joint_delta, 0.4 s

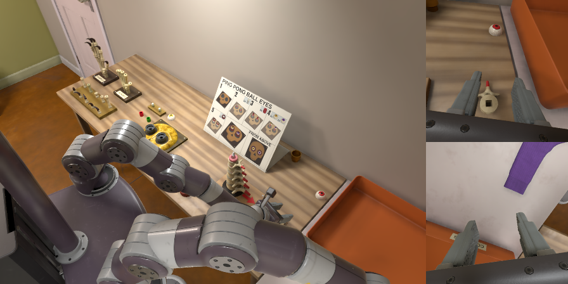R joints 40 30 19 77 0 54 -91, 414 -490 289, 0 1 -100, -78 63 1, 57. L joints -39 60 63 16 80 -32 129, 597 -97 84, 82 1 -58, 3 -100 1, 46. Torso joints 787. Base. Camera 110 -539 1093, 31 63 -71, 87 -49 -5

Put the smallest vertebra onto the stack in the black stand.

R500504494505500497500500 L501561470494463502545500 T501 B500500500
